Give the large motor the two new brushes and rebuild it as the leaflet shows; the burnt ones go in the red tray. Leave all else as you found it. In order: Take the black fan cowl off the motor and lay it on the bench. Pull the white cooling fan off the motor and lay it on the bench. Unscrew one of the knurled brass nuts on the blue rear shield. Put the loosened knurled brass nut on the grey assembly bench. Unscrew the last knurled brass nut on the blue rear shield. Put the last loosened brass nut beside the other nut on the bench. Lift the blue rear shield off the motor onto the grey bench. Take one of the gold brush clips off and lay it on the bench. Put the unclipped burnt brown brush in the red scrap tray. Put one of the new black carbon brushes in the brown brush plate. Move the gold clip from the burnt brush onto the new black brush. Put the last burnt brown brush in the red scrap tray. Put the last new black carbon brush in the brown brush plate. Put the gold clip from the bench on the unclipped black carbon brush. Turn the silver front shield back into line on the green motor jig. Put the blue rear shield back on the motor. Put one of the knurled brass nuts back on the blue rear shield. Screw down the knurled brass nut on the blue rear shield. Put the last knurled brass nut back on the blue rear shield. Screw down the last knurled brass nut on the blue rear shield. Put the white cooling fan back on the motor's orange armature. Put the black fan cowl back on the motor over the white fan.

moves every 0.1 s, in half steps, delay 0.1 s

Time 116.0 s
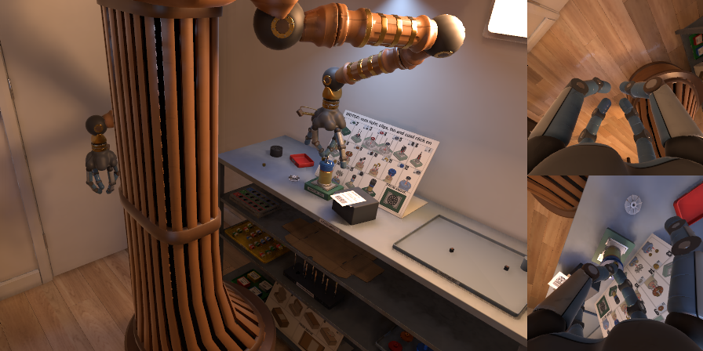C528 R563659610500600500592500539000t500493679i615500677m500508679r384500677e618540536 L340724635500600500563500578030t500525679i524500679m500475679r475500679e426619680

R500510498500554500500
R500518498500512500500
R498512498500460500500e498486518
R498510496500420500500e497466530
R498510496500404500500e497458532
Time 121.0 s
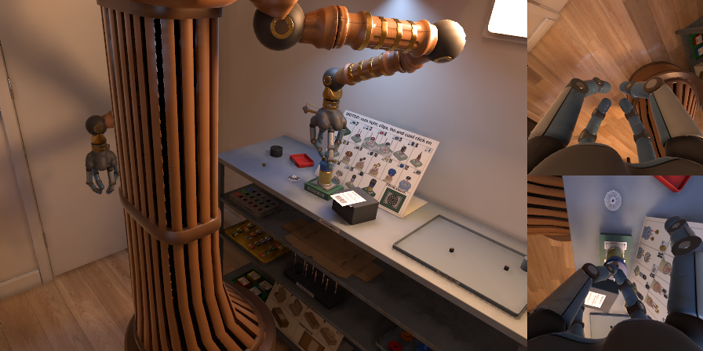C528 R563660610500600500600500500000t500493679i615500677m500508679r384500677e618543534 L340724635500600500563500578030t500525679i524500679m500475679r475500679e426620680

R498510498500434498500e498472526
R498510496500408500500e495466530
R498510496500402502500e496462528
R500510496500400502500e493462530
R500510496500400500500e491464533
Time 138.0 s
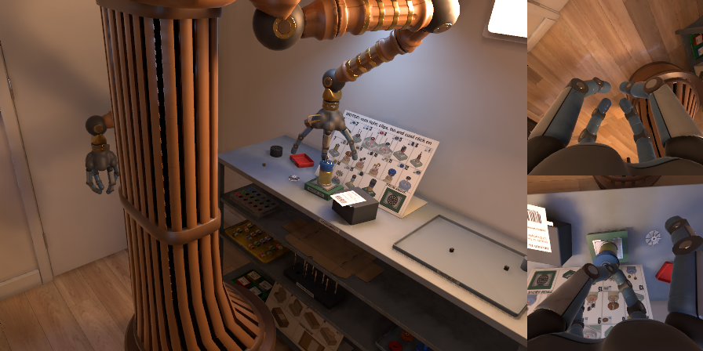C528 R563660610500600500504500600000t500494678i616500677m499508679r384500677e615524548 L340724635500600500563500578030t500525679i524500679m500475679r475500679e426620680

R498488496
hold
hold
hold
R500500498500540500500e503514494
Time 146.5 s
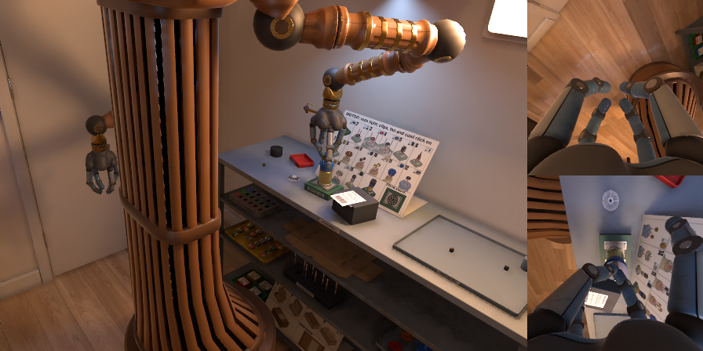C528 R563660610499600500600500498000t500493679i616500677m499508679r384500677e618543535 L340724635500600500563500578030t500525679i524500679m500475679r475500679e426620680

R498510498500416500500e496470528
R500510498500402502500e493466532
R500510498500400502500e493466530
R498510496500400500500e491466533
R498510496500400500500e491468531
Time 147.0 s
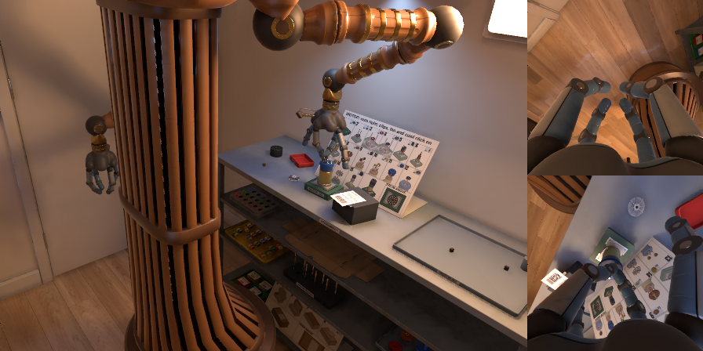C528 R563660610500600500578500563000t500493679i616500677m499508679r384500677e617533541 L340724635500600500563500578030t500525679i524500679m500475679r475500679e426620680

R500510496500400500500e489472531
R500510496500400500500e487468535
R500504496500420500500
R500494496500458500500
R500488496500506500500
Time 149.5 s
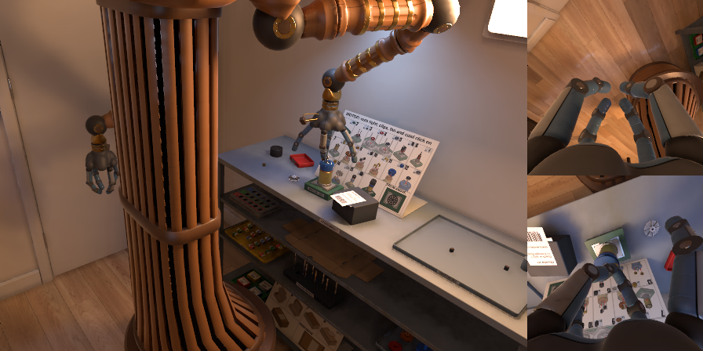C528 R563660610500600501525499597000t500493679i616500677m499508679r384500677e615524548 L340724635500600500563500578030t500525679i524500679m500475679r475500679e426620680

R500492496500474500500
R498488496
hold
hold
hold
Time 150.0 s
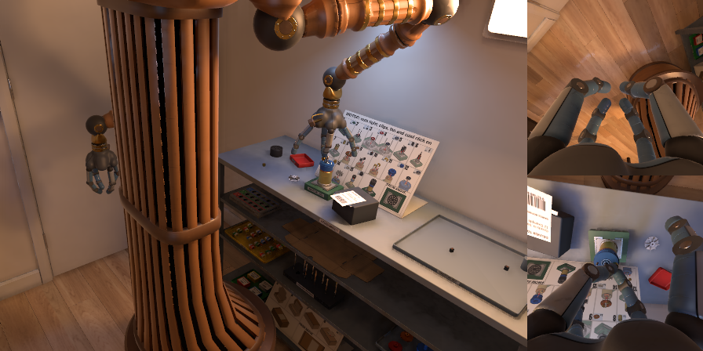C528 R563659610500600500496500600000t500493679i616500677m499508679r384500677e614520549 L340724635500600500563500578030t500525679i524500679m500475679r475500679e426620680

R500500498500506500500
R502500498500516500500t500505496i505500498m501492494r494500497
R500500498500526500500t500495499i516500492m501503498r481500490
R500500496500532500500t500486502i522500487m501512500r479500488e502508496
R500500496500536500500t500486502m501514501r484500489
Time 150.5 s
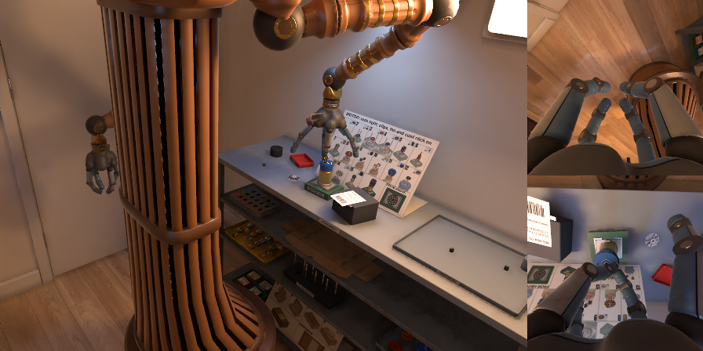C528 R563659610500600500507500600000t500492678i622500674m499508678r377500674e614521548 L340724635500600500563500578030t500525679i524500679m500475679r475500679e426620680

R500498498500538500500t500491501i515500488m500511502r487500490
R500498498500538500500t500497499i510500492r490500492
R498500498500538500500e502512496
R498500496500538500500
R500500496500536500500
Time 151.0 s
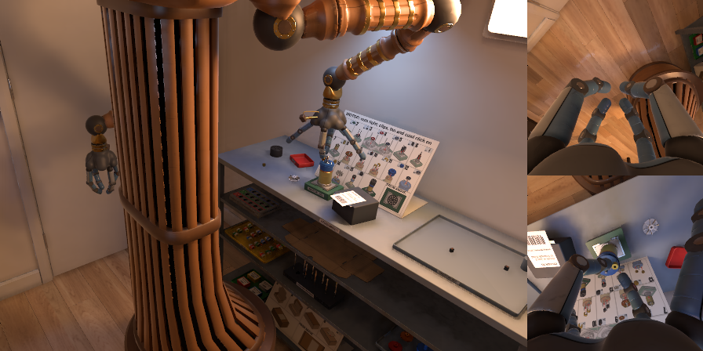C528 R563659610499600500542500591024t500478679i645500658m500521679r355500659e615524546 L340724635500600500563500578030t500525679i524500679m500475679r475500679e426620680

R500500496502536500500
R500500498502534500500
R498502498500526500500e500512500
R500506498500518500500
R500516498
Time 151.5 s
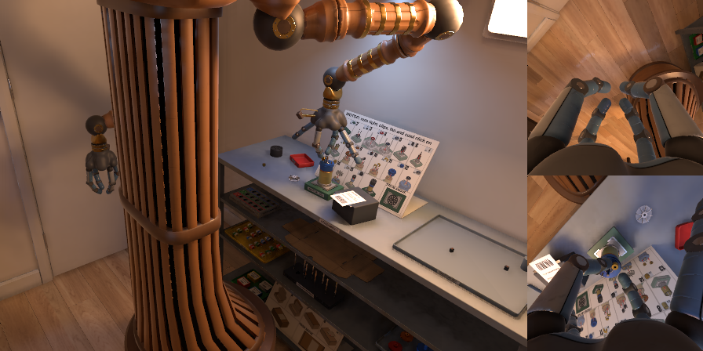C528 R563659610499600500569500573024t500478679i646500658m500522679r355500658e616528543 L340724635500600500563500578030t500525679i524500679m500475679r475500679e426620680

R498524496
R498518496
hold
hold
Rt500503500m500497500
Rt500505500m500495500
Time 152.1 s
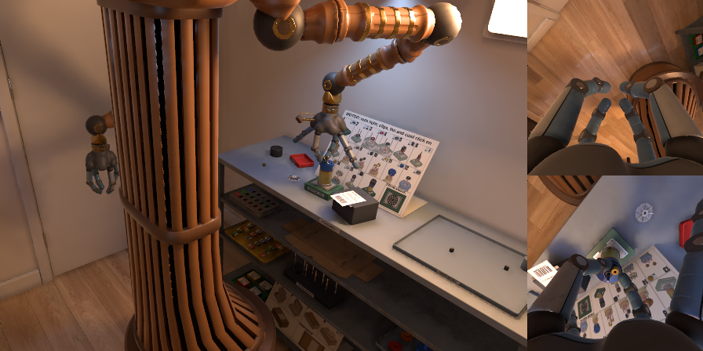C528 R563663610499600500571500570024t500478679i646500658m500522679r355500658e616532543 L340724635500600500563500578030t500525679i524500679m500475679r475500679e426620680

Rt500505500m500495500
Rt500505500m500494500
Rt500505500m500494500
Rt500503500m500497500
Rt500503498i499500501m500495497r501500501
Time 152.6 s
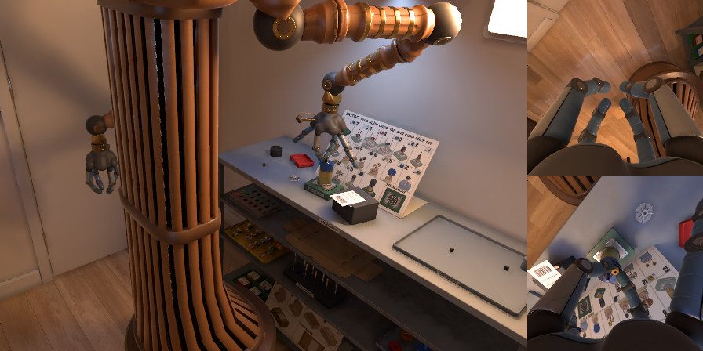C528 R563663610499600500571500570012t500485679i646500658m500516680r355500658e616532543 L340724635500600500563500578030t500525679i524500679m500475679r475500679e426620680

Rt500506496i494500505m500490494r504500504
Rt500508495i493500506m500487492r507500506
Rt500508495i492500506r509500507
Rt500509495i492500506m500487493r509500507
Ri492500506m500488493r506500504
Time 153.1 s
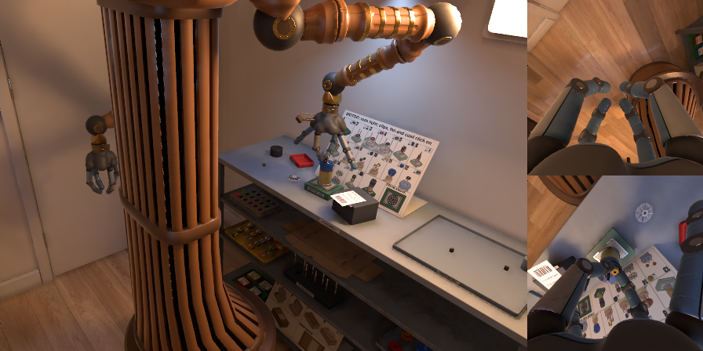C528 R563663610499600500571500570009t500485679i639500663m500514679r363500665e616532543 L340724635500600500563500578030t500525679i524500679m500475679r475500679e426620680

Ri492500505r503500502
Ri492500505
R500490498t500508496i492500505m500488494
R500478498i492500505r498500498e498480504
R500460498i492500504m500489494
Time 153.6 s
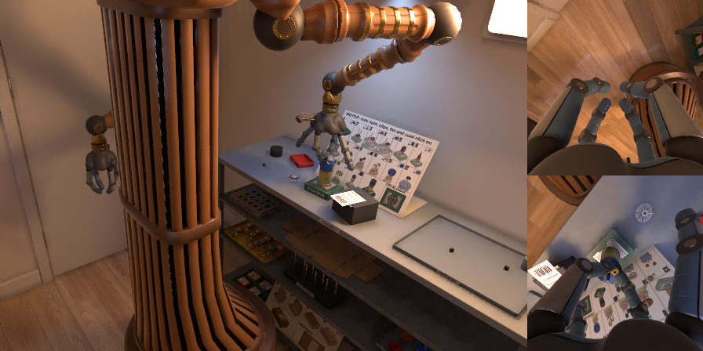C528 R563662610499600500571500570009t500485679i627500672m500514679r373500672e616532543 L340724635500600500563500578030t500525679i524500679m500475679r475500679e426620680

R498450500
R497456514i496500502
R495470536500496500500i496500502
R495490562498494500500e483498557
R493508584500492500500e478514572
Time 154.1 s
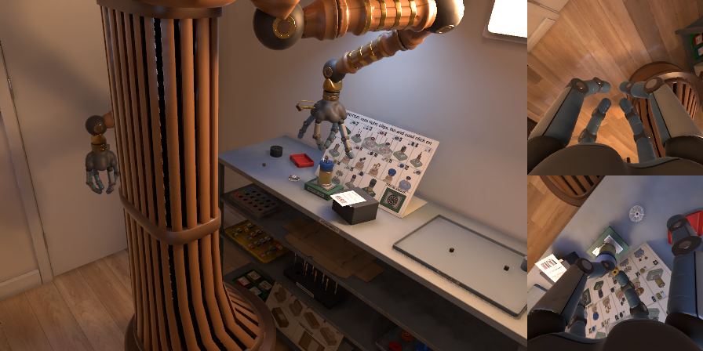C528 R562652614499600501570500571010t500485679i618500676m500514679r377500675e616524545 L340724635500600500563500578030t500525679i524500679m500475679r475500679e426620680

R488518597500490500500e473532580
R482522599500490500500e469538582
R470528592502490498500e463542581 Le502500500
R459536583502492498500e461546581
R444544569502494498500e453550580
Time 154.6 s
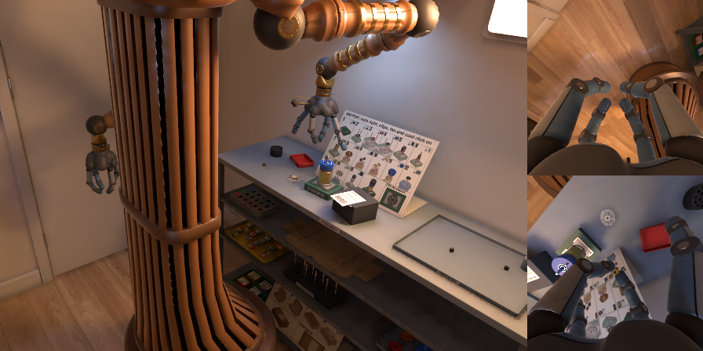C528 R558657640499600499564501577009t500486679i616500677m500514679r377500675e608532566 L340724635500600500563500578030t500525679i524500679m500475679r475500679e426620680

R431550556e454552570
R422554540504498500500e450554566
R415556527e451552558
R414554521e447552556
R416558517e443556553
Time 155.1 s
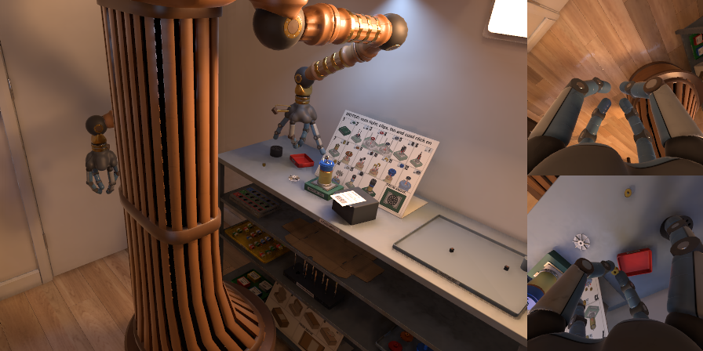C528 R539671655499600499562501579009t500486679i616500677m500514679r377500675e595545586 L340724635500600500563500578030t500525679i524500679m500475679r475500679e426620680

R424558516e444552547
R439560513e449550538
R463560507502500500500e462548523
R486558501e477546506
R498542496e486532503
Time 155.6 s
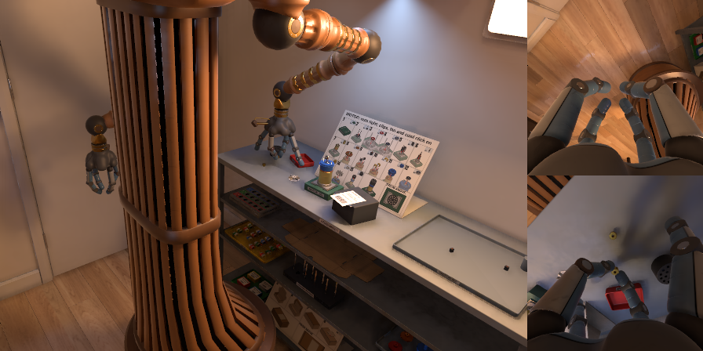C528 R522688660500600499562501579009t500486679i616500677m500514679r377500675e581559597 L340724635500600500563500578030t500525679i524500679m500475679r475500679e426620680

R500524496
R500510498
Rt500506497m501492496r495500497
Rt500502499m500497499r498500499
Rt500499500m500501500r500500501
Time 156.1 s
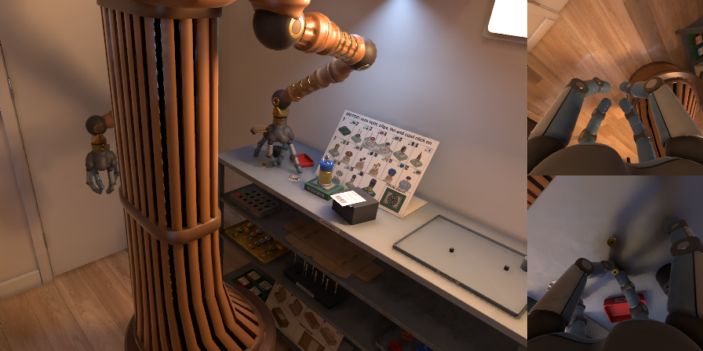C528 R521695660500600500561500579010t500485679i616500677m500514679r377500675e579564598 L340724635500600500563500578030t500525679i524500679m500475679r475500679e426620680

Rm500502500
Rt500499500m500502500
Rt500498500m500503500r502500502
Rt500494500i510500495m500506500r493500496
Rt500490499i517500491m500510499r486500491
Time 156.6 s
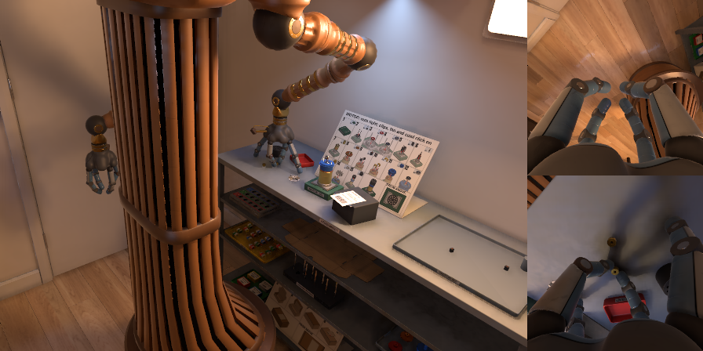C528 R521695660500600500561500579014t500483679i616500677m500517679r377500675e579564597 L340724635500600500563500578030t500525679i524500679m500475679r475500679e426620680

Rt500490499i521500487m500507500r486500491
Rt500495500i518500487r485500488
Rt500500501i512500490
Rt500502500i508500493r491500493
Rt500502500i505500496r495500496
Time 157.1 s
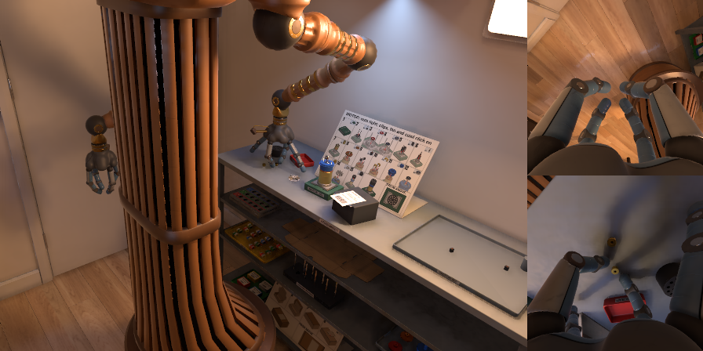C528 R521695660500600500561500579032t500473679i641500662m500525679r359500662e579564597 L340724635500600500563500578030t500525679i524500679m500475679r475500679e426620680

hold
hold
R500486496
R500472496
R496460496
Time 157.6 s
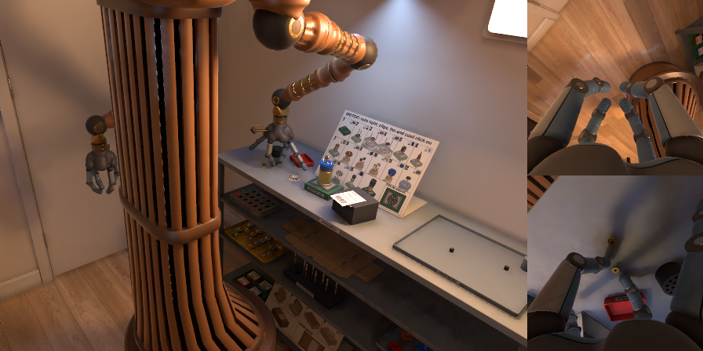C528 R521693660500600500561500579031t500475679i646500658m500525679r354500658e580563597 L340724635500600500563500578030t500525679i524500679m500475679r475500679e426620680

R493460491
R487472487e502482504
R485486485
R489494489
hold
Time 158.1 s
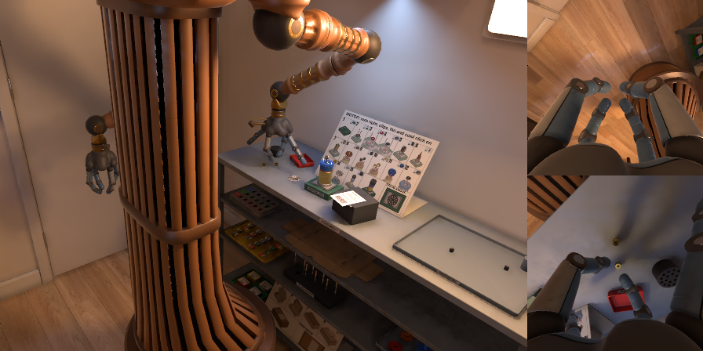C528 R519686657500600500561500579031t500475679i646500658m500525679r354500658e582558597 L340724635500600500563500578030t500525679i524500679m500475679r475500679e426620680

hold
hold
Rt500496501i498500501m500504501r502500501
Rt500476507i490500508m500524507r510500508
Rt500452508i478500515m500554507r522500515
Rt500434501i470500518m500569501r529500517
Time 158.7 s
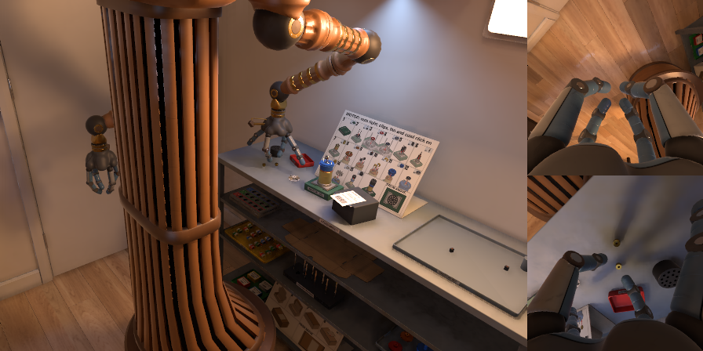C528 R518686657500600500561500579061t500459684i640500662m500539684r361500663e582558597 L340724635500600500563500578030t500525679i524500679m500475679r475500679e426620680

Rt500443494i474500513m500560493r526500513
Rt500465492
Rt500485495
hold
Rt500498499
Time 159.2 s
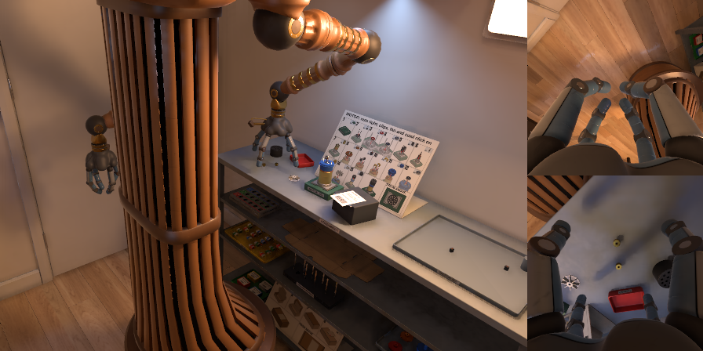C528 R518686657500600500561500579196t500391679i610500678m500609679r390500679e582558597 L340724635500600500563500578030t500525679i524500679m500475679r475500679e426620680

hold
R505492492500504500500t500511500i493500501m500495500r506500500
R516482481500510500500t500513500i488500500m500489499r511500500
R529470468500516500500t500511500i488500500m500489500r512500500
R542456453500526500500t500507500i489500500m500489500r511500500e545464464
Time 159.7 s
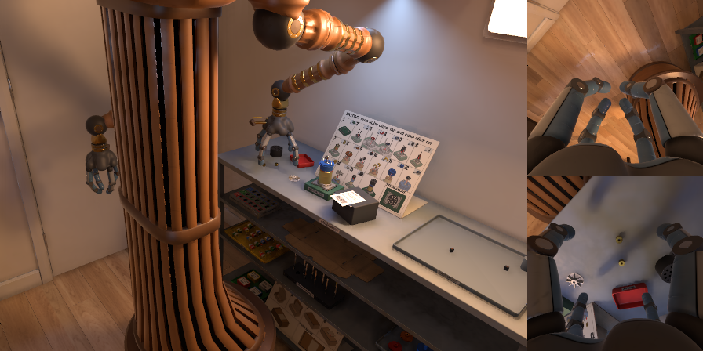C528 R521684655500600500565500576180t500401679i600500679m500600679r399500679e584557596 L340724635500600500563500578030t500525679i524500679m500475679r475500679e426620680

R551446444500532500500t500505500i488500500m500488500r511500500
R553442440500534500500t500504500i488500500m500489500r511500500
R555442441498534500500t500505500i489500500m500489500r511500500e555456439
R557442439498534500500t500507500i488500500m500489500r511500500e549454438
R555442439498536500500t500508500i488500500m500489500r511500500e550454430
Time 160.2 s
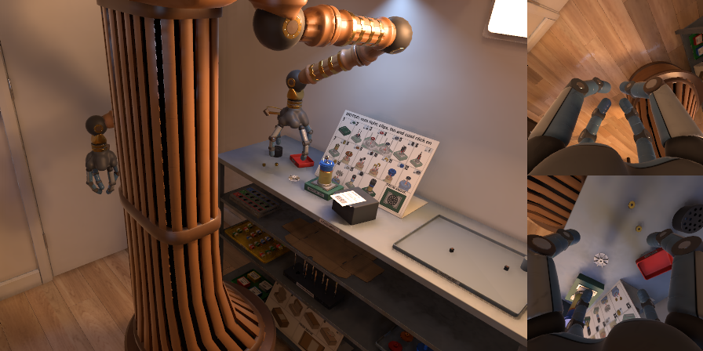C528 R535669640500600501585500552154t500410679i583500679m500584679r416500679e599546581 L340724635500600500563500578030t500525679i524500679m500475679r475500679e426620680

R555440439498536500500t500509500i488500500m500489500r512500500e547458426
R557440439498534500500t500509500i488500500m500488500r512500500e543456423
R557440439498534500500t500509500i488500500m500488500r512500500e539454419
R558448437498534500500t500509500i488500500m500488500r512500500e533458419
R560456435500534500500t500509500i488500500m500488500r512500500e530462412
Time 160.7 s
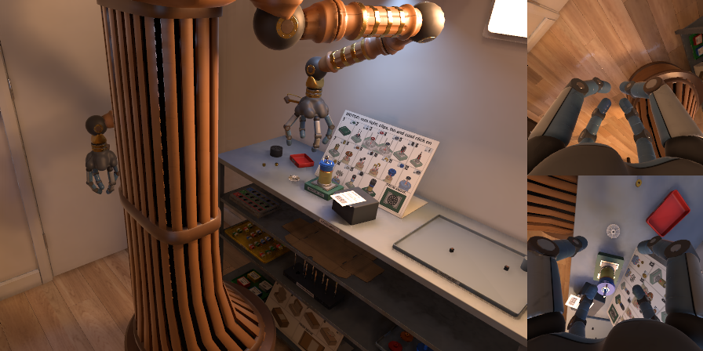C528 R550652624500600501598500521122t500425679i564500679m500566679r434500679e612533558 L340724635500600500563500578030t500525679i524500679m500475679r475500679e426620680

R560476435500528500500t500511500i488500500m500488500r512500500e525470414
R560502437498520500500t500512500i495500500m500495500r505500500e518486427
R549522448498512500500t500512500i496500500m500494500r506500500
R531526465t500512500
R518518477t500502499i494500499m500493499r506500499
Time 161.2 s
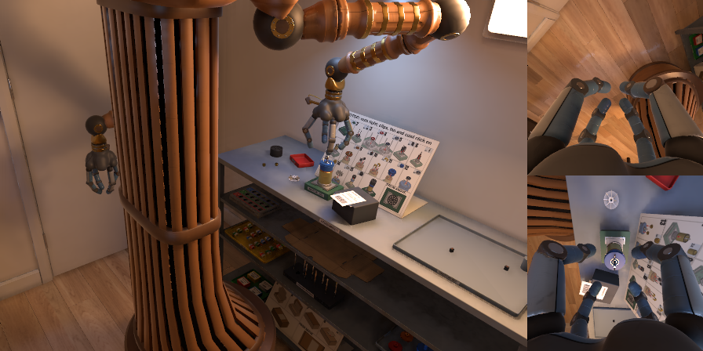C528 R565651608500600501600500501091t500443679i552500679m500553679r447500679e618527536 L340724635500600500563500578030t500525679i524500679m500475679r475500679e426620680

R507508491t500502500i499500500m500499500r501500500
Rt500502500i499500500m500498500r502500500
Rt500507499i495500499m500495499r506500499
Rt500504500i499500500m500499500r501500500
Ri498500500m500498500r502500500
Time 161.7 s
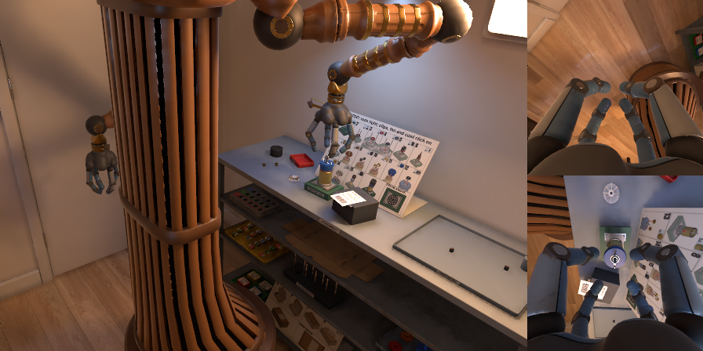C528 R566653606500600500600500501078t500450678i547500678m500547678r453500678e618529534 L340724635500600500563500578030t500525679i524500679m500475679r475500679e426620680

Rt500501501i502500501m500502501r498500501
Rt500501500
Rm500501500
Rr499500500
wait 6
R500514496500502500500
R500530496
R498546498500502500500e499536512
R498554500500504500500e499538512
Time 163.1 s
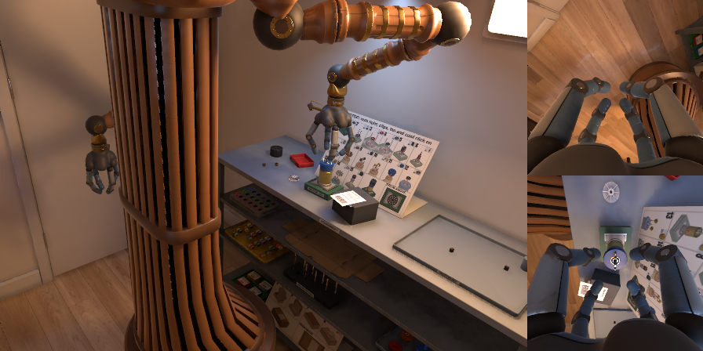C528 R566656606500600500600500500078t500451679i548500679m500548679r451500679e618532534 L340724635500600500563500578030t500525679i524500679m500475679r475500679e426620680

R498552498e497540512
R500542498502502500500e498536504
R498532496e498526504
R500518496
R500508496
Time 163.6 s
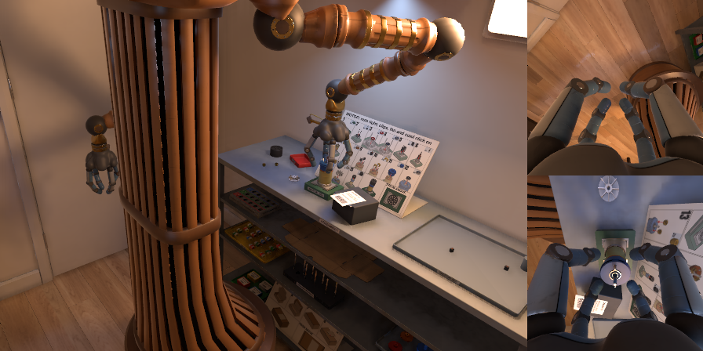C528 R566669606500600500600500498078t500451679i549500679m500548679r451500679e618541536 L340724635500600500563500578030t500525679i524500679m500475679r475500679e426620680

hold
hold
Rt500503500i497500500m500497500r504500500
Rt500505500i494500500m500495500r506500500
Rt500505500m500495500r506500500
Rt500505500i494500500m500495500r506500500
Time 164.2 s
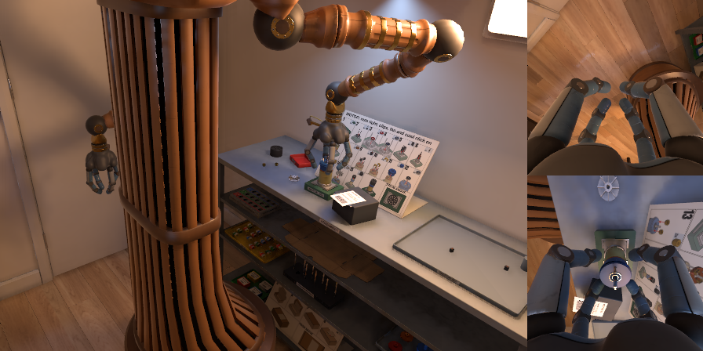C528 R566670606500600500600500498071t500455679i545500679m500545679r455500679e618542536 L340724635500600500563500578030t500525679i524500679m500475679r475500679e426620680

Rt500505500i494500500m500495500r506500500
Rt500505500i494500500m500495500r506500500
Rt500505500i494500500m500495500r506500500
Rt500505500i494500500m500495500r506500500
Rt500505500i494500500m500495500r506500500
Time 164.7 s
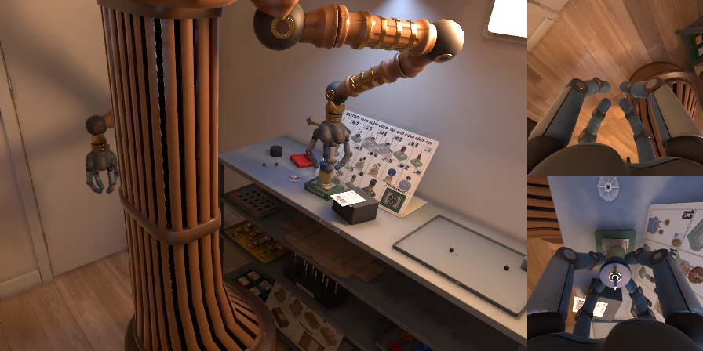C528 R566670606500600500600500498055t500463679i536500679m500538679r464500679e618542536 L340724635500600500563500578030t500525679i524500679m500475679r475500679e426620680

Rt500505500i494500500m500495500r506500500
Rt500502500i499500499m500495500r501500499
Rt500499500m500498500r501500499
Rt500508496i486500494m500489495r513500494
R498500498t500516493i475500489m500479490r524500489
Rt500521490i468500484m500471485r531500484
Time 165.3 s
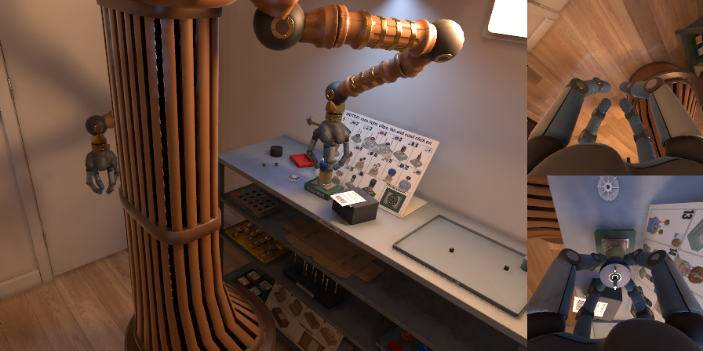C528 R566670606500600500600500498047t500466679i533500679m500533679r467500679e618542536 L340724635500600500563500578030t500525679i524500679m500475679r475500679e426620680

Rm500472485r531500484
hold
hold
R500488498i470499484
R500476498
R500456496
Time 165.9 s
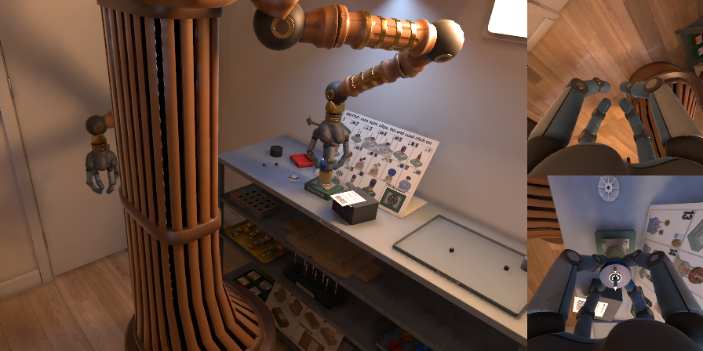C528 R566670606500600500600500498044t500469678i532500679m500532678r469500679e618541536 L340724635500600500563500578030t500525679i524500679m500475679r475500679e426620680

R498440498500502500500e502454496
R498428502
R489426507
R474448526500504500500e494474528
R458476549500506500500e487500561
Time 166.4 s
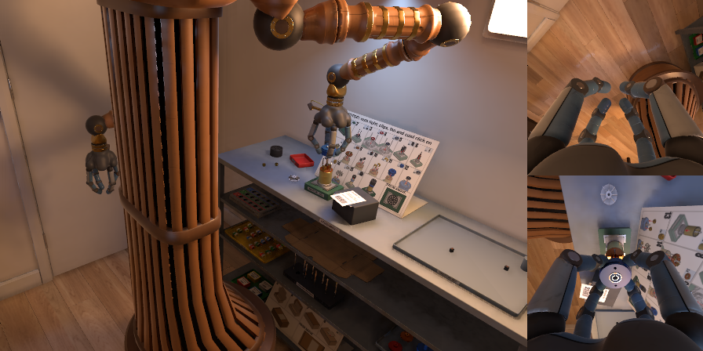C528 R565653607500600501600500497044t500469678i532500679m500532678r469500679e618530534 L340724635500600500563500578030t500525679i524500679m500475679r475500679e426620680

R442504565498506500500e481528585
R436526573498506500500e474542598
R436546571500504500500e468556594
R440560565e462564587
R445568559e457566583
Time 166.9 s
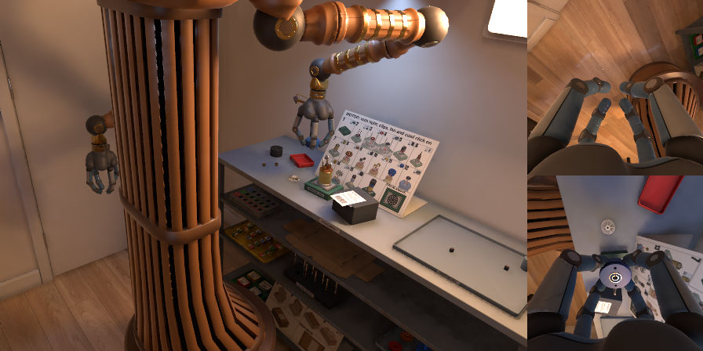C528 R551656625500600499600500492044t500469678i532500679m500532678r469500679e612537557 L340724636500600500563500578030t500525679i524500679m500475679r475500679e426620680

R445568559e455564574
R445568561e450564572
R445570559e446566566
R449570556e445560559
R458570547e448558548
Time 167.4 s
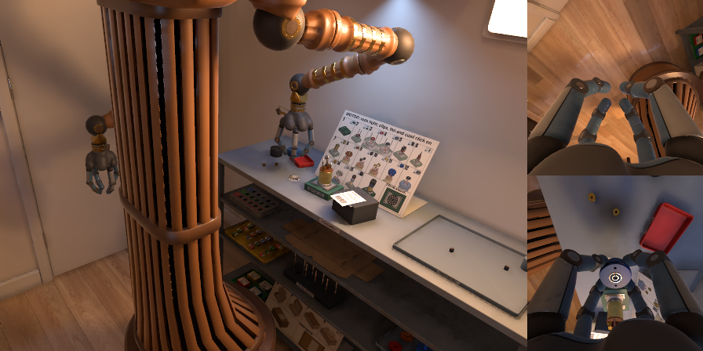C528 R535676643500600499600500492044t500469678i532500679m500532678r469500679e599555578 L340724635500600500563500578030t500525679i524500679m500475679r475500679e426620680

R476568528e462554527
R491564509e475546512
R500548498e486532503
R502528496
hold
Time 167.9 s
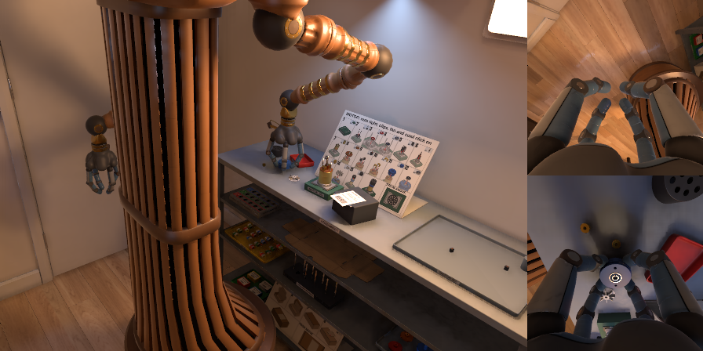C528 R529693650500600499600500492044t500469678i532500679m500532678r469500679e589568586 L340724635500600500563500578030t500525679i524500679m500475679r475500679e426620680

R498502498t500514493i477500489m500478489r523499489
Rt500505498i492500497m500492497r508500497
Rt500499500i501500500m500501500r499500500
Rt500499500i501500500m500501500
R502498496t500499500i501500500m500501500r499500500
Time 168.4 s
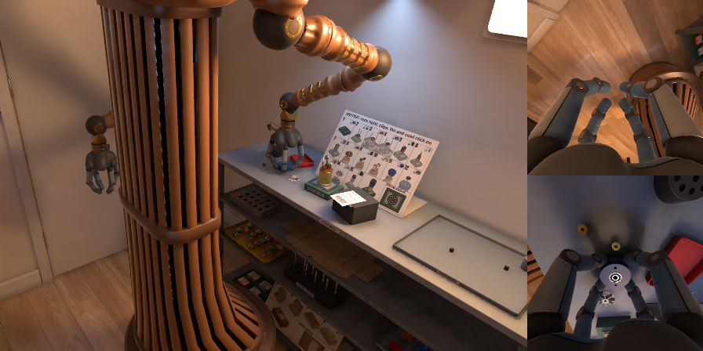C528 R529695650500600500600500492048t500467679i534500679m500534679r467500679e589569585 L340724635500600500563500578030t500525679i524500679m500475679r475500679e426620680

Rt500498499i502500499m500502499r498500499
Rt500495499i506500499m500505499r493500499
Rt500488500i512500500m500512500r488500500
Rt500487500i513500500m500513500r487500500
Rt500491500
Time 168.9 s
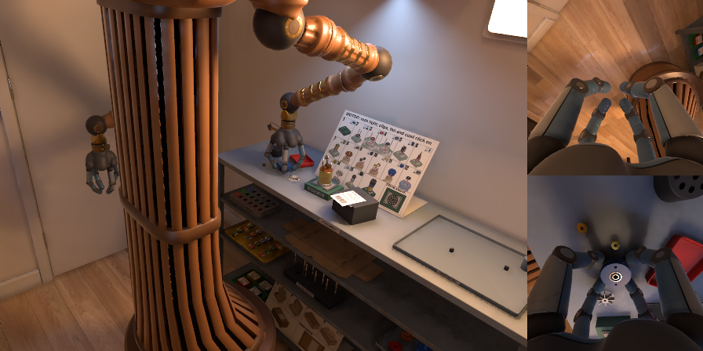C528 R529695650500600500600500492066t500457678i542500679m500542679r458500679e589569585 L340724635500600500563500578030t500525679i524500679m500475679r475500679e426620680

Rt500497500i504500500
hold
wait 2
R498480498
R500460496
R505438492e518460496
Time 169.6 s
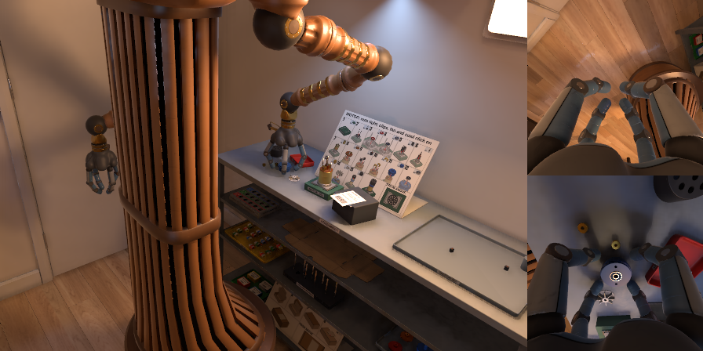C528 R529693650500600500600500492078t500452678i549500679m500549678r452500679e590568585 L340724635500600500563500578030t500525679i524500679m500475679r475500679e426620680

R511424483t500501500i497500500m500498500r502500500e527448488
R529424466i496500499m500497499r503500499e541444469
R542432449t500508498i487500496m500487496r513500496e548446454
R551436438t500499500i499500500m500500501r500500501e551446442
R554436436t500506499i491500498m500492498r508500498e550446436
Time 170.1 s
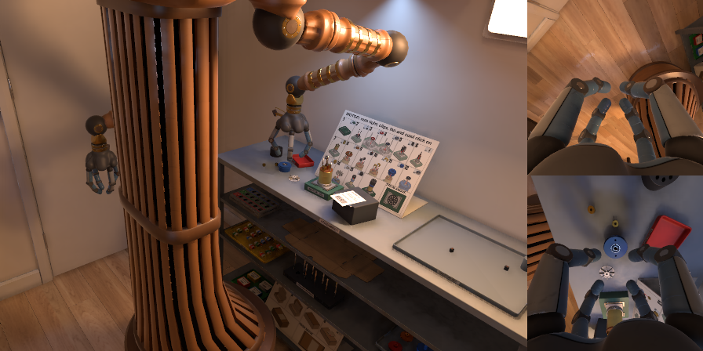C528 R535675644500600501600500492070t500454678i543500677m500544677r456500677e599554578 L340724635500600500563500578030t500525679i524500679m500475679r475500679e426620680

R554436436t500498501i505500502m500504502r495500502e544446435
R552436436t500499501e542444429
R551436438e536440431
R552436436e532442426
R554442436e529444422
